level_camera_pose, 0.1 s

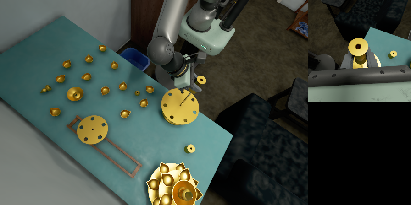R 240 503 294, 76 65 -8, -10 0 -99, 27. Camera 808, 13 91 39, 99 -15 0
R560626324576565492490500401027

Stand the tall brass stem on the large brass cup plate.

R560627324576565492490500401000
